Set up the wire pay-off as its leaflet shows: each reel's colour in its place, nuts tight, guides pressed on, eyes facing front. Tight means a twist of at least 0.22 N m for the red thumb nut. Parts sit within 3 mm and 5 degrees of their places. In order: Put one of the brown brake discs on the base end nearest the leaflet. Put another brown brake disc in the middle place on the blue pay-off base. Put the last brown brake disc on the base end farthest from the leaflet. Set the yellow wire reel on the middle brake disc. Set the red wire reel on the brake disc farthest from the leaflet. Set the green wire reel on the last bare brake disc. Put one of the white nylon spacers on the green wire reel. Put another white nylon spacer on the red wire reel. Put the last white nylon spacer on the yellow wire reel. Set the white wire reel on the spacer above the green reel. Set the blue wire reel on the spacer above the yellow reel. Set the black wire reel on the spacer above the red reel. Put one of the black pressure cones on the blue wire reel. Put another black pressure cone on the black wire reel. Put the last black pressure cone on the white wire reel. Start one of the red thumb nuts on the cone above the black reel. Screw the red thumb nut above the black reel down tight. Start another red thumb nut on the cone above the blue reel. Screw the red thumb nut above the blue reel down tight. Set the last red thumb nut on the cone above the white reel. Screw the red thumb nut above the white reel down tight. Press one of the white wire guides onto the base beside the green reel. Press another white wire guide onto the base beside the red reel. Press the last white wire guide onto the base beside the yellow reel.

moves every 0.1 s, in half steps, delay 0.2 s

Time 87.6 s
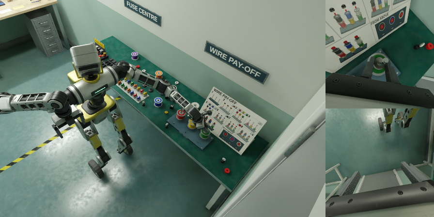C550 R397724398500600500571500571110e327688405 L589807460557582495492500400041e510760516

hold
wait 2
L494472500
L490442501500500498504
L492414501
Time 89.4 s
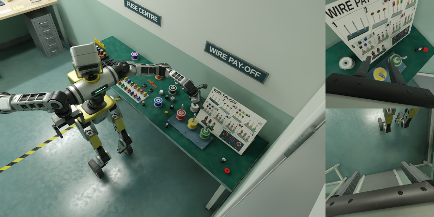C550 R397724398500600500571500571110e327688405 L577775492558581495492500400047e508749558

L470542596
L470542596
L470542594
L470540594
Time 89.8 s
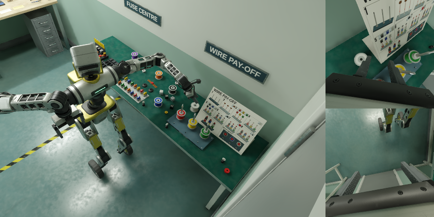C550 R397724398500600500571500571110e327688405 L571784513558581495492500400047e498737578

L470540596
L470542596e450440531
L470542596e454452523
L470542594e461456516
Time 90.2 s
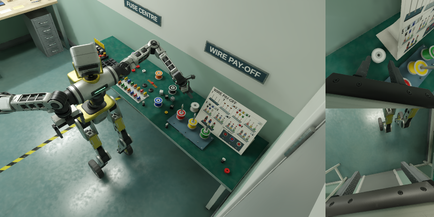C550 R397724398500600500571500571110e327688405 L564794536558582495492500400047e486721587

L470542596
L472542596
L472540596
L470540594
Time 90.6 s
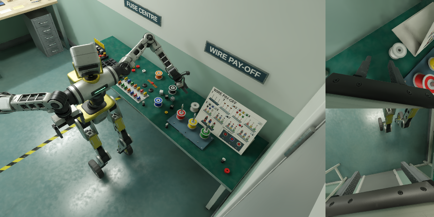C550 R397724398500600500571500571110e327688405 L559802555558582495492500400047e479713590

L470540594
L470542594
L470542594
L470542594
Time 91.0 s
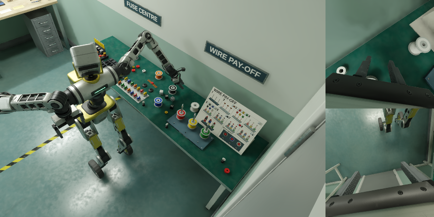C550 R397724398500600500571500571110e327688405 L552812578558582495492500400047e474713592

L472538592
L477532575
L483524551
L492512526
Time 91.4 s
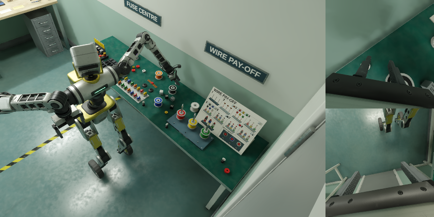C550 R397724398500600500571500571110e327688405 L546820597558582495491500400047e472717595

hold
hold
hold
L500512500
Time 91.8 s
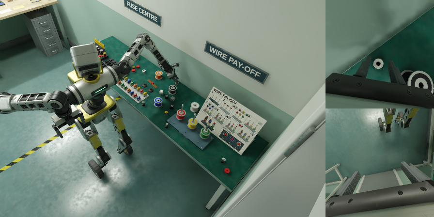C550 R397724398500600500571500571110e327688405 L545822600558582495491500400047e472718595

L500526500
L500530500
L500524500
L498514500
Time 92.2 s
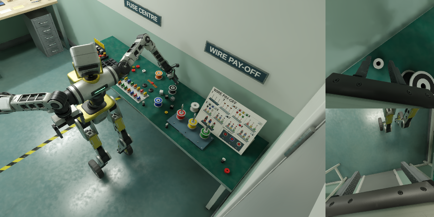C550 R397724398500600500571500571110e327688405 L545825600558582495492500400047e472722596

hold
hold
L500500502502500502460
L500500500500500502460
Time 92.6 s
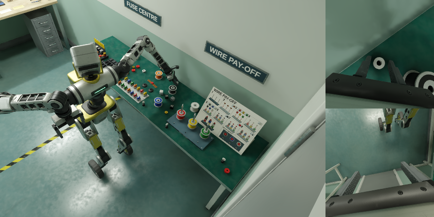C550 R397724398500600500571500571110e327688405 L545828600558582495492500400047e472724596

L500500500500500500471
hold
L500500500
hold
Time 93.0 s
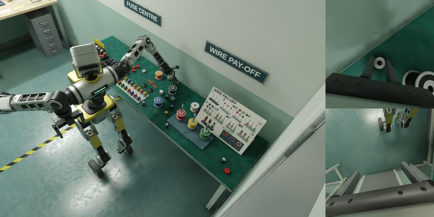C550 R397724398500600500571500571110e327688405 L545828600557582495492500400029e472724596

hold
L500472494
L501446484
L501430458
L502428432
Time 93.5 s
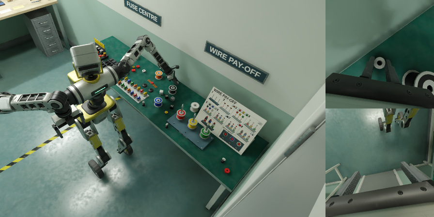C550 R397724398500600500571501571110e327688406 L545822599557582495492500400029e472718595

L505428420
L505428416e491440477
L503430416e498440472
L503430416e498442468
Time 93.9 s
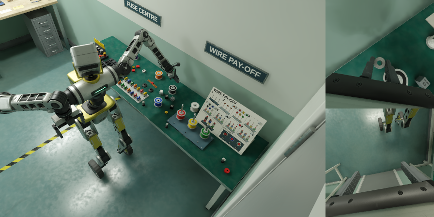C550 R397724398500600499571501571110e327688406 L545808585557582496492500400029e469705592

L503432414e500448468
L504436410e502454468
L506442408e504466472
L506450404e507476476
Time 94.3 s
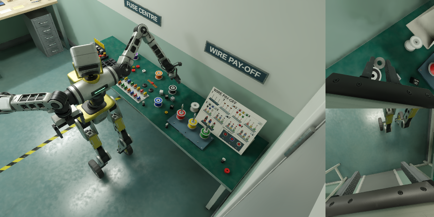C550 R397724398500600499571501571110e327687406 L546793567557582496492501400029e469694585

L504456400e515488481
L504462398e525500488
L505472394e537514488
L505480392e551526487
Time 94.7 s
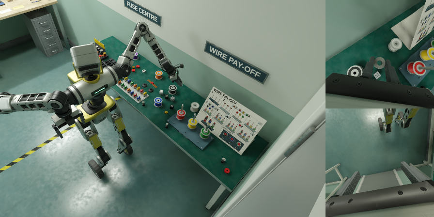C550 R397724398500600500571500571110e327688406 L547782543557582496492501400029e472691581

L507488390e563538484
L507494392e571548480
L506498398e570552474
L506498406e564544466
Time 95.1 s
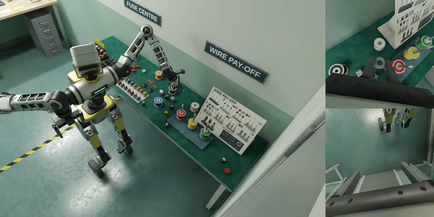C550 R397724398500600499571500571110e327688406 L547779523557582496492501400029e485699577

L505500418e553526457
L504498434498500498500
L501498456
L499498480
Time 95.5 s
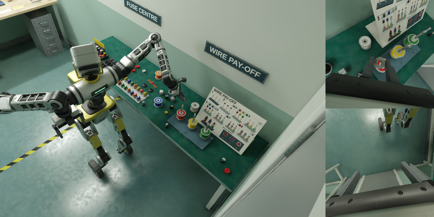C550 R397724398500600500571500571110e327688406 L548780503557582496492501400029e497704567

L500500494
hold
hold
L500508500
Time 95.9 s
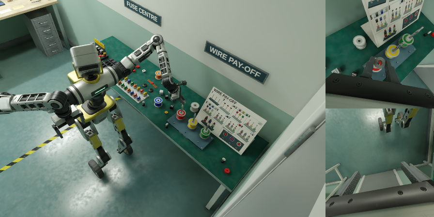C550 R397724398500600500571500571110e328688406 L548779500557582495492500400029e498704565

L498522502
L498534500
L500538500
L500548500
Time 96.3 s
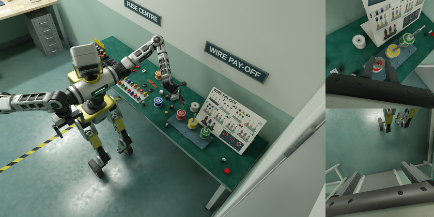C550 R397724398500600500571500571110e328688406 L548784500557582496492500400029e499705564

L500562500
L500574500
L500578500
L500566500
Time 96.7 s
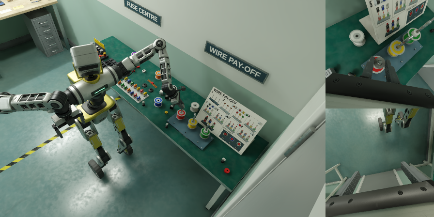C550 R397724398500600500571500571110e328688406 L548796500557582496492500400029e504710560

L500548500498500502514
L500526500
hold
hold
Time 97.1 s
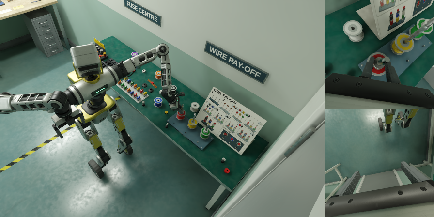C550 R397724398500600500571500571110e327688406 L548807500557582495492499400043e507715557

L498494500
L494474500502502500500e492480507
L490446501502500500504
L492418501
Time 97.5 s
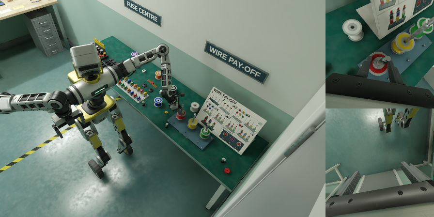C550 R397724398500600500571500571110e327688406 L547805500557582495492500400043e506714558

L496402504
L495396516e457464545
L490402531502500500500e449464551
L483422549e438462554
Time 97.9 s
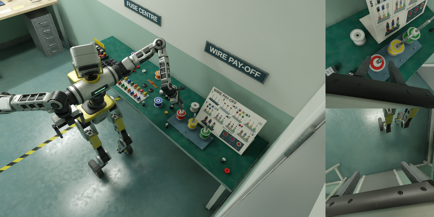C550 R397724398500600500571500571110e327688406 L546785501557582495492500400047e499707566

L480444565e429460554
L475462579e415456553
L470478592e403454548
L468498600e401458540
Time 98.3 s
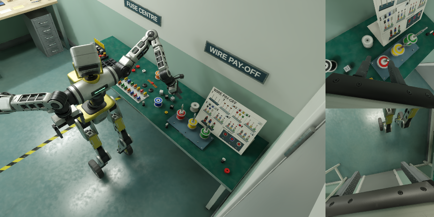C550 R397724398500600500571500571110e327688406 L542772515557582496492500400047e484698578

L470518600500500500500e410468530
L472542590
L475566577
L482586557
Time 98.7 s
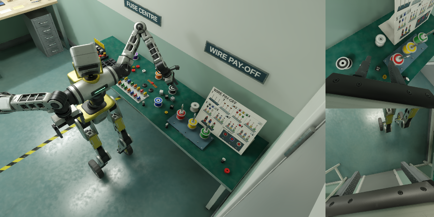C550 R397724398500600500571500571110e327688405 L535777537557582495491500400047e465692585

L490600535
L495606518
L498606506
L500590502
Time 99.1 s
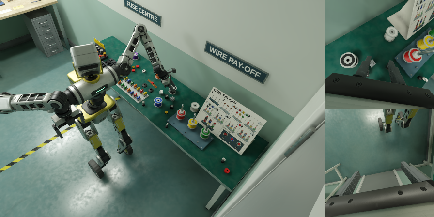C550 R397724398500600500571500571110e327688405 L533796544557582495491500400047e469704591

L500568500
L500540500
L500516500
hold
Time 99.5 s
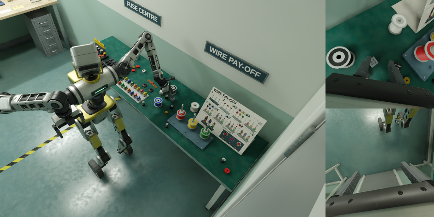C550 R397724398500600500571500571110e327688406 L533811544557582495491500400047e477715592

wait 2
B496500500
B487500500
B475500500
B463500500
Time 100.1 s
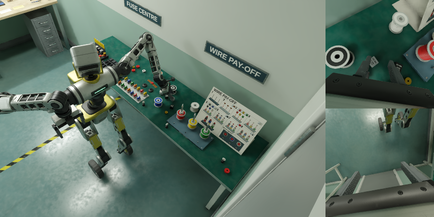C550 R396724399500600500571500571110e326688407 L532812544557582496491501400047e476715593

B452500500
B444500500
B439500500
B436500500
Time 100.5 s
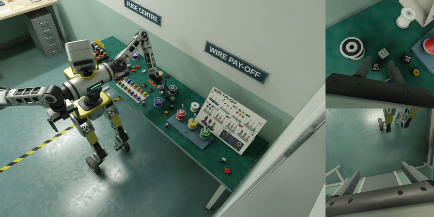C550 R384724411500600500571500571110e312688421 L520812557557582496492501400047e462715607

B435500500
B437500500
B441500500
B448500500
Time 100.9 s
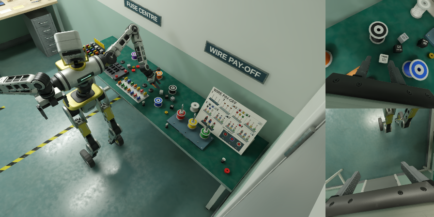C550 R364724431500600500571500571110e293688440 L500811576557582495491500400047e442715626

B457500500
B468500500
B480500500
B492500500
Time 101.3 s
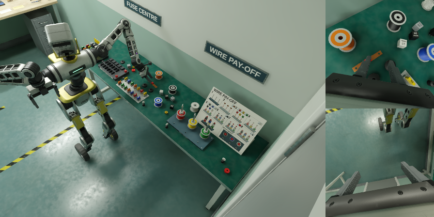C550 R349724446500600499571500571110e279688454 L485811591557582495491500400047e429715640

hold
hold
L500476500 B499500500
L498448502
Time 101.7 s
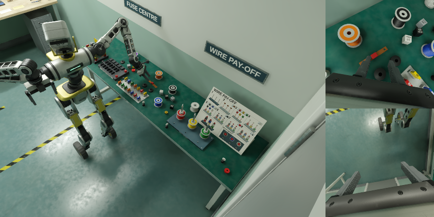C550 R347724448500600500571500571110e278688455 L483811593557582495491500400047e427715641

L495426510
L493418522
L485434549
L475458575
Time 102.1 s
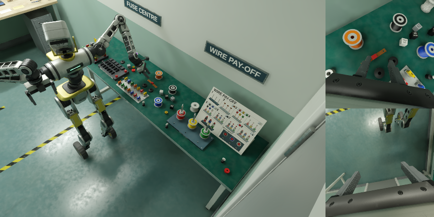C550 R347724448500600500571500571110e277688455 L482800595557582496492500400047e418704642

L472486590
L472510592
L472532588
L473548582
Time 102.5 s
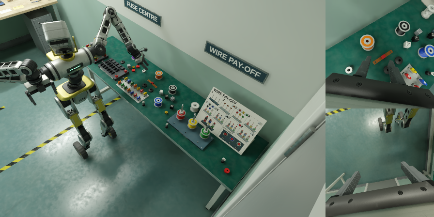C550 R347724448500600500571500571110e277688455 L477792611557582495492500400047e403695641

L477564573e466560538
L482576559500500500500e471580540
L485584547e478588537
L486584539e482586529
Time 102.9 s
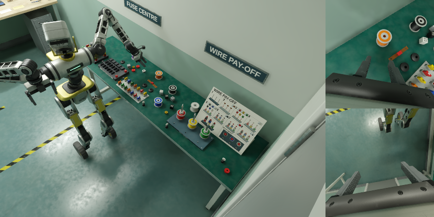C550 R347724448500600500571500571110e277688455 L472804628557582495491500400047e395707648

L490568529e483572521
L493548522
L495524512
L498508502
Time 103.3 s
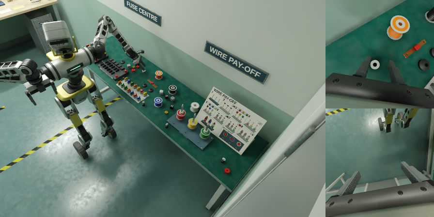C550 R347724448500600500571500571110e277687455 L470820636557582495491500400047e392722653

hold
hold
hold
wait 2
L502500500
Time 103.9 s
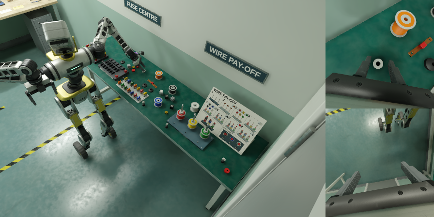C550 R347724448500600500571500571110e277688455 L470822637557582495491500400047e392723653

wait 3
L498512500
L498524502
L498528502
L498524500
